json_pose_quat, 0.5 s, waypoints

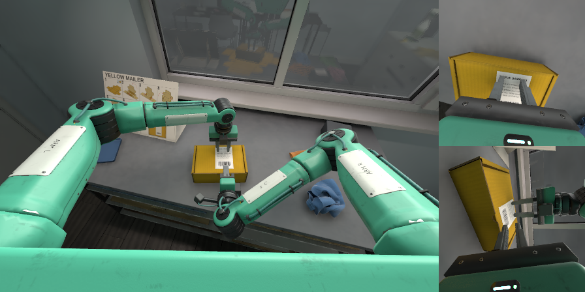R 469 -18 121, 95 2 -30, 30 1 95, 16. L 599 -7 98, 0 -1 -100, 2 -100 1, 35. Base. Head 1 50. Camera 132 2 677, 64 1 -77, 2 -100 0
{"right": {"position": [0.469, -0.018, 0.121], "rotation": [0.413, 0.561, 0.579, 0.422], "gripper": 0.016}, "left": {"position": [0.599, -0.007, 0.098], "rotation": [0.006, 1.000, 0.012, -0.001], "gripper": 0.035}, "base": [0.000, 0.000, 0.000], "head": [0.017, 0.874]}

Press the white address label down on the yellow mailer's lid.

{"right": {"position": [0.446, -0.127, 0.161], "rotation": [0.413, 0.564, 0.578, 0.420], "gripper": 0.061}, "left": {"position": [0.557, -0.008, 0.097], "rotation": [0.007, 1.000, 0.011, -0.002]}}
